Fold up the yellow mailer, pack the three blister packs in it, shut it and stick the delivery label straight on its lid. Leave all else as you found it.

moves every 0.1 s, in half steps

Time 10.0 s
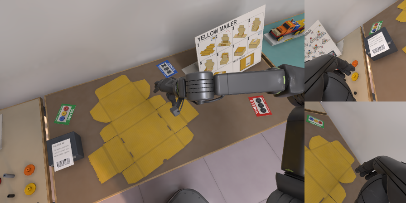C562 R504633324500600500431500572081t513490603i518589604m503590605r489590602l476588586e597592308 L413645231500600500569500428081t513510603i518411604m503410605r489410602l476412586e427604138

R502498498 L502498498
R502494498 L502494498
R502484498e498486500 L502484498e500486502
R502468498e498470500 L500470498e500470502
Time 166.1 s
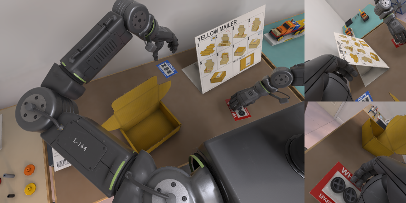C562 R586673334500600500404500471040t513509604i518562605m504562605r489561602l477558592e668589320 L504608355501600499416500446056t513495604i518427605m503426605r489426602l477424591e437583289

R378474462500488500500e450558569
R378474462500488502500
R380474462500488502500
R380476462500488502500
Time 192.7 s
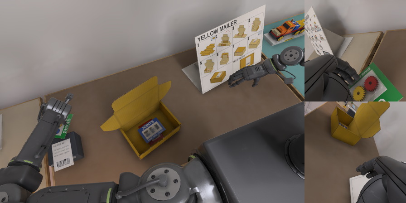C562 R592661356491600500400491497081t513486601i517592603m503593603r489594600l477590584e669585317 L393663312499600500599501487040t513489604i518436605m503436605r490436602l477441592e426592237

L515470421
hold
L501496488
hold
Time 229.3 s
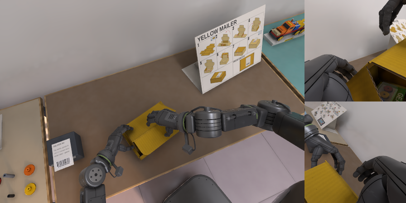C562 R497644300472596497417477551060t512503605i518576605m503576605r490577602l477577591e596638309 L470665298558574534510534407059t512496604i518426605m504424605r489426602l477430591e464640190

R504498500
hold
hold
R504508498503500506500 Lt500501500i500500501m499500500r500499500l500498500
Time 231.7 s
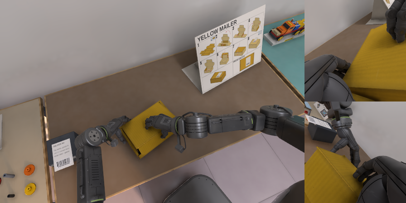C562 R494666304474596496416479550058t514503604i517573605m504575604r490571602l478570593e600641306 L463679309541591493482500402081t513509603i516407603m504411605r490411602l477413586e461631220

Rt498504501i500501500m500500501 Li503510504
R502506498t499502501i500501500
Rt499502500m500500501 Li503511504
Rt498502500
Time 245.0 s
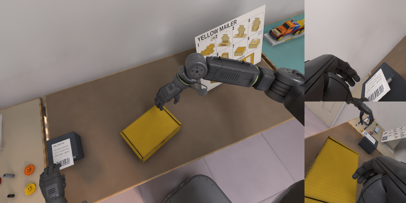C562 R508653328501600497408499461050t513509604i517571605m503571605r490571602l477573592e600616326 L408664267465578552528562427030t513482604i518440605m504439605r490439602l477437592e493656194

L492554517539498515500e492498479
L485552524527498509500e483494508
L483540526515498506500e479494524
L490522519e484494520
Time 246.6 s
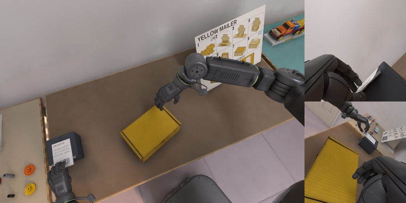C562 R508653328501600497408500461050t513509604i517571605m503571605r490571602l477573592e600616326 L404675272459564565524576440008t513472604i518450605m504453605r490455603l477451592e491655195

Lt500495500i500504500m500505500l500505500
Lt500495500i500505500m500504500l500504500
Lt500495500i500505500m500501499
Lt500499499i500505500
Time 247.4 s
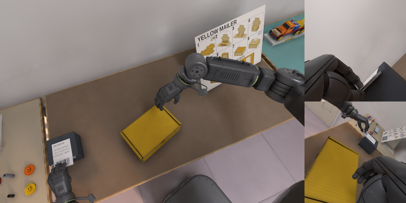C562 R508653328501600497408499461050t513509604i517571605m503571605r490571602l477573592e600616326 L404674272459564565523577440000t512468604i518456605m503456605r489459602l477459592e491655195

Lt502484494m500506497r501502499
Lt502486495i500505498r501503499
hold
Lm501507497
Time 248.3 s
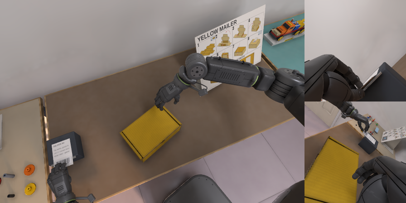C562 R508653328501600497408499461050t513509604i517571605m503571605r490571602l477573592e600616326 L404674272459563565523577440000t513467604i517456604m503456605r490460602l477460592e490655193

Le462482449
Le461480451
L500494500498500498500
L500484504496500498500
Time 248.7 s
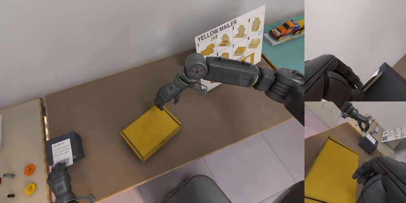C562 R508653328501600497408500461050t513509604i517571605m503571605r490571602l477573592e600616326 L404673272459564565523577440000t513467604i517456604m503457605r490460602l477460592e484652184

L499476506494500497500
L499470508494500497500t501487495i500504499r500504498
L497452512493500495500
L495430522493500495500
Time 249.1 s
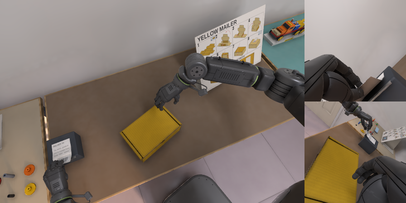C562 R508653328501600497408500461050t513509604i517571605m503571605r490571602l477573592e600616326 L404667274460567562525573437000t513466604i518457604m503458605r489461602l477460592e476647178

L497414528492502497500
L499412524492502497500r501500500
L511410513494498497500
L529410511
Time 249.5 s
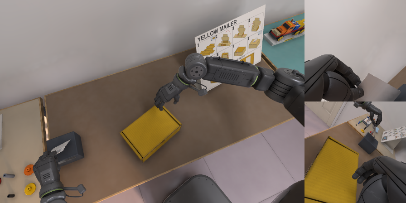C562 R508653328501600497408500461050t513509604i517571605m503571605r490571602l477573592e601616326 L404652279461570560526571434000t513465604i518456605m503458605r490462601l477460592e451619170

L562426519500492500500
L591450531504492502500
L610474539504490502500t500489496i499506497r499499500
L616486542506490503500e506540533
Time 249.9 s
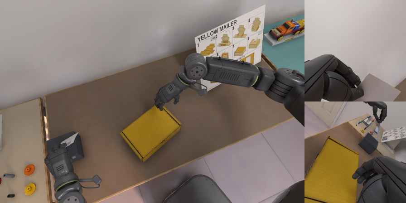C562 R508653328501600497408500461050t513509604i517571605m503571605r490571602l477573592e600616326 L419643284457569559529572437000t513465604i518456605m503458605r490462601l477460592e447610170

L618492542506490503500e513556540
L618494538507490505500
L621496534507488505500
L621500530507488505500
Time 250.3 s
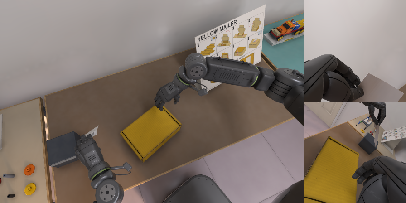C562 R508653328501600497408500461050t513509604i517571605m503571605r490571602l477573592e600616326 L440642291451565558531575442000t513465604i517455605m503458605r489461601l477460592e450620178

L622504522506488503500e546582554
L623508516506490503500
L624512510506490503500t500490497m501506497e571588547
L624516506507490505500e598598538
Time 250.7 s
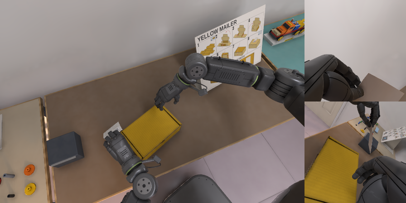C562 R508653328501600497408500461050t513509604i517571605m503571605r490571602l477573592e600616326 L462644294446562557534578447000t513465604i517455605m504458605r489461601l477460592e459635187

L622518504507488505500e626604527
L623518502507488505500e649598519
L623518502506488503500e664584513
L623516502506488503500e672568508
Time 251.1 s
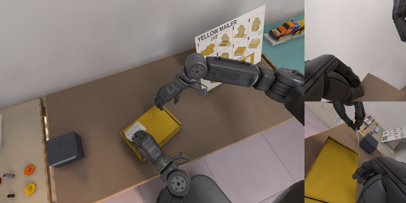C562 R508653328501600497408500461050t513509604i517571605m503571605r490571602l477573592e600616326 L483647295440558555536581453000t513465604i517455605m504458605r489461601l477460592e484653191

L623518502506488503500e664546509
L617516501507490505500e633528515
L584510502e581512515
Le535504510
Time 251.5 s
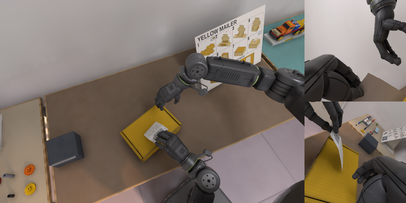C562 R509653328501600497408499461050t513509604i517571605m503571605r490571602l477573592e600616326 L502649296436555553536583458000t513465604i517455605m505458605r489461601l477460592e508659193

hold
L500500496500500500500
L498500496
L498500500
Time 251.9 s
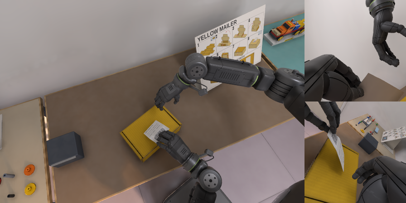C562 R508653328501600497408499461050t513509604i517571605m503571605r490571602l477573592e600616326 L502650296436555553536583458000t513465604i517455605m505458605r489461601l477460592e509659193

L484506520495504505500
L465512542491508511500
L451514559488512517500t500490496i500506498m499507496
L449516560486512518500
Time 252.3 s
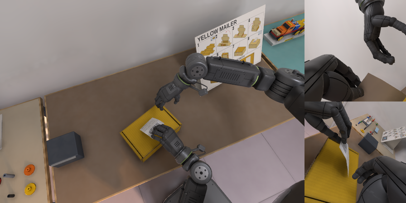C562 R508653328501600497408499461050t513509604i517571605m503571605r490571602l477573592e600616326 L496652303434553553528583452000t513465604i518455605m503458605r489461601l477460592e506659197

L463518544
R496500496 L482522520495504507500
R473510487502498496500 L505528495502502504500
R444522477503496492500 L519536478505502505500e494500483
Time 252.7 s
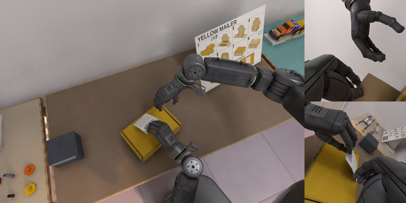C562 R506654328502600497408501460050t513509604i517571605m503571605r490571602l477573592e599616325 L493656307433551554522583449000t513465604i518455605m502458605r489461601l477460592e502658200

R423538469503496488500 L522544470507502505500
R417548466503496488500 L519550472507500505500
R429562468505496489500 L517552478507500507500
R445572471505494491500 L516550482505500505500
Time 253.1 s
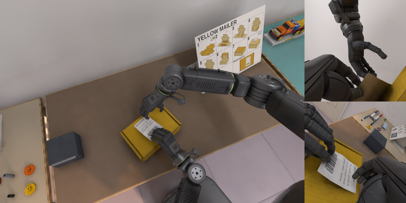C562 R493664322510600499410508458050t513509604i517571605m503571605r490571602l477573592e583618322 L497665303431546556519586452000t513465604i518455605m502458605r489461601l477460592e502658197

R466564480503496494500 L510536487504500504500
R485550488
R496526496 L502504496
R500512498
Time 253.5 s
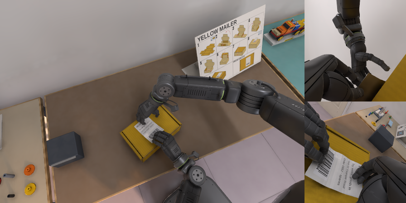C562 R489671320511599500410510457049t513509604i517571605m503570605r490571602l477573592e577621319 L498668302431545556518587453000t513465604i518455605m502459605r489461601l477460592e502658196

hold
hold
Lt499492497i499505498
Lt500497499i500502499m501502499
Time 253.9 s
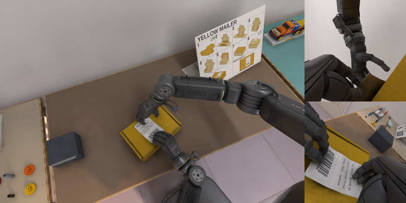C562 R489671320510599500410509457049t513509604i518571605m503570604r490571602l477573592e576621319 L498668302431545556518587453000t513465604i517455605m502459605r489461601l477460592e502658196

Rm500502501 Lt500501500i500499500m500499500
Lt500501500r500498500l500498500
Rm500502502 Lt500502500i500498500m499498500r500497500l500497500
Rm500503502 Lt500503500i500497500m499497500r500496500l500497500
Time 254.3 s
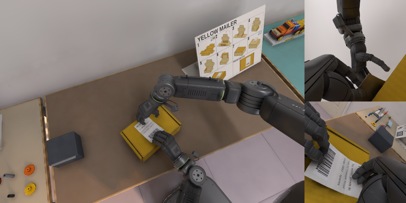C562 R489671320510599500410509457049t513508604i518571605m504569605r490571602l477573592e577621319 L498668302431545556518587453000t513467604i518454605m502457605r489459601l477458592e502658196

Lt500506500i500494500m499493500r500493500l500494500
Lt500509500i500493500m500490500r500492500l500487500
Lt499509500m501492501r500492500
Rm499504502 Lt499508500r500492501l499492500
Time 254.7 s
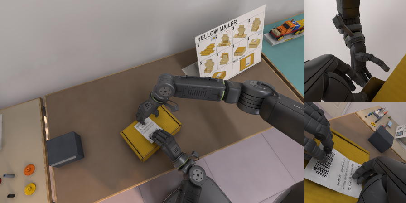C562 R489671321510599500410509457049t513508604i518571605m504569605r490571602l477573592e577621319 L498668302431545556518587453016t514475604i518447605m502448605r489451601l477446592e502658196

L501500494t498506499m502497500r500494501l500496500
L509498471t498511499i500494500m501493500r500490501l500493500
Rm499505502 L515498441500500498500t497517499i500488501m501488500r500488501l500489500
R504506498 L501494422497502494500t497522498i500484501m500486501r500484500l499484500e504496418
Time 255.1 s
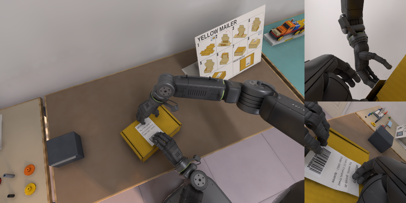C562 R489671321510599500410509457049t513508604i518571605m503570605r490571602l477573592e577621319 L499668296431545557518586453033t514484603i518439606m503439605r489439602l477437592e503658193

R506506497 L475490417493506489500t499520499i500483500m500485500r500488501l500486500
R512506487m499505501 L451488418488508482500t497522499m500488500r500488500
R521506476e521502507 L439486418482512478500t496521498
R528508467 L430482425479514473500t494520498r500495499l500497499
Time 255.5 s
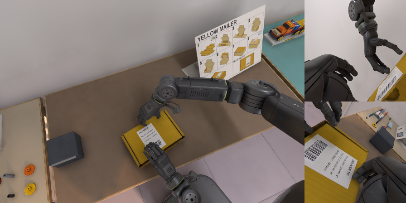C562 R491671318510600500410509457050t513508604i518571605m504572605r490571602l477573592e579622319 L491666283440557556525580446056t517494604i518425605m503425606r489425603l477425592e497655176

R532508465 L425478433477516471500t493519497
R532508464 L422474441477516471500t493516497
R535510462 L422474447479516471500t495509498
R535510462m501500501 L421472451479514471500t500493502e383404452
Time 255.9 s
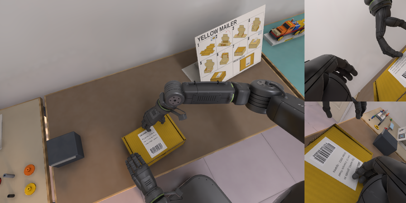C562 R496671312509600500410509457051t513508604i518571605m501574605r490571602l477573592e585623320 L477663272457573553532567433073t510510601i518425605m503425606r489424602l477423591e482644163

R537510460m502499501 L423472453481514472500t502488503e380388460
R537510460m502498501 L446480465486510480500t503488503
R537510460m503497501 L474488481t502493501
R530510469m503497501 L495496493496500498500
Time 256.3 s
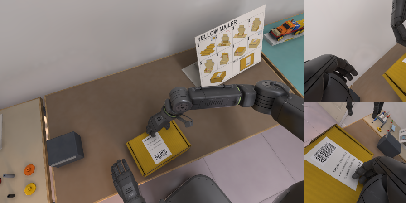C562 R501672306509600500410509457051t513508604i518571605m500574605r490571602l477573592e590624320 L469660267469581549535558426061t513498605i518425605m503425606r489424602l477422591e466629157

Rm503496501 L502498498
Rm504496501
Rm504495502
hold
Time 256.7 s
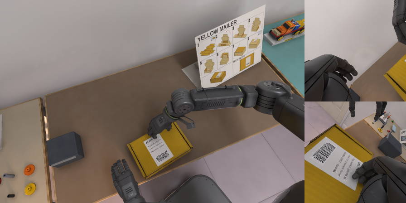C562 R501672305509600500410508457051t513508604i518571605m501573605r490571602l477573592e592625320 L469660267469582548536557426060t513497604i518425605m503425606r489424602l477422591e465629157

R508508497m504494502
R501510510m505494501
R491510527
R481510542
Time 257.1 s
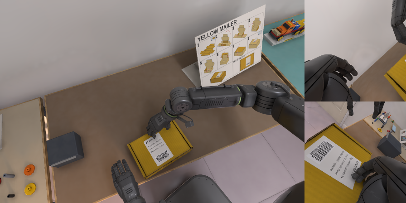C562 R500671307510600500410508457049t513508604i518571605m507570605r490571602l477573592e590624320 L469660266469582549536557426060t513497604i518425605m503425606r489424602l477422591e466629157

R476508554
R473508557
R473508555
R474510553m498502500
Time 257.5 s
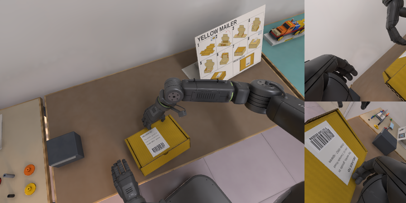C562 R495671316510599499410509456048t513508604i518571605m506567606r490571602l477573592e584622320 L469660267469582548536557426060t513497604i518425605m503425606r489424602l477422591e466629157

R474508549m497503499
R484506534m498503499
R492500517m499502499
hold
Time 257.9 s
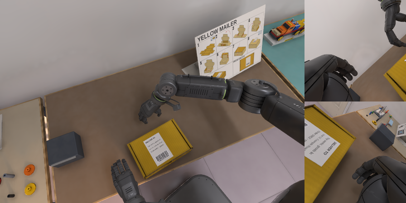C562 R491673322511599499410510457050t513508604i518571605m504570605r490571602l477573592e579621320 L469660267469582548536557426060t513497604i518425605m503425606r489424602l477422591e465629157

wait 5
R502500500
hold
hold
R502498500
hold
hold
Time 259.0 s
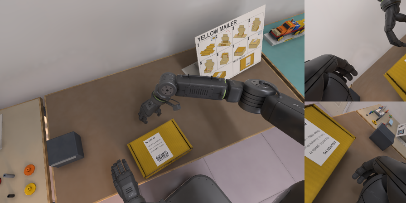C562 R491673322511599500410510457050t513508604i518571605m504570605r490571602l477573592e578621320 L469660267469582548536557426060t513497604i518425605m503425606r489424602l477422591e466629157

R511474475
R520454450
R529456423498502500500e535496512
R533476407e532504506
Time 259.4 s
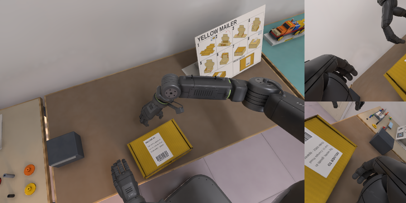C562 R494667316511599500410510457050t513508604i518571605m504570605r490571602l477573592e583621321 L469660267469582548536557426060t513497604i518425605m503425606r489424602l477422591e466629157

R532494397496500498500
R532500395496500498500
R530500397
R532504397
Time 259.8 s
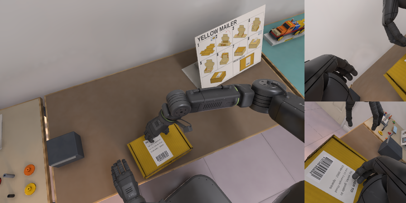C562 R499666297512599499410511458050t513508604i518571605m504570605r490571602l477573592e587623320 L469660267469582548536557426060t513497604i518425605m503425606r489424602l477422591e466629157

R530514397496500500500
R527524405
R518526436
R510520469
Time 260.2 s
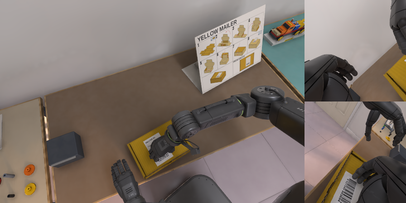C562 R504670281512599497410510457050t513508604i518571605m504570605r490571602l477573592e589628317 L469660267469582548536557426060t513497604i518425605m503425606r489424602l477422591e466629157

R505518491
R504514500
R517510510
R532504518
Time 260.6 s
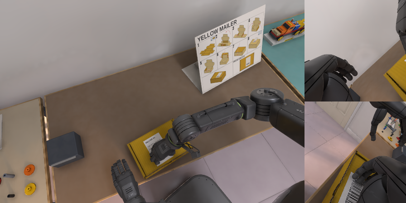C562 R504672280512599497410510457050t513508604i518571605m504571605r490571602l477573592e590629316 L469660267469582548536557426060t513497604i518425605m503425606r489424602l477422591e466629157

R543504525m499500501
R547504528m499499501
R547504530
R545504527
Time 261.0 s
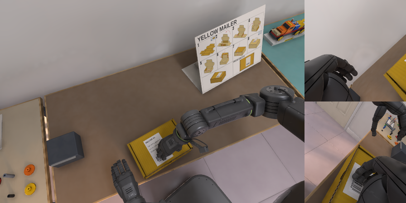C562 R511672285512599497410509457051t513508604i518571605m503572605r490571602l477573592e598628318 L469660267469582548536557426060t513497604i518425605m503425606r489424602l477422591e466629157

R532504520
Rm500497501
hold
hold
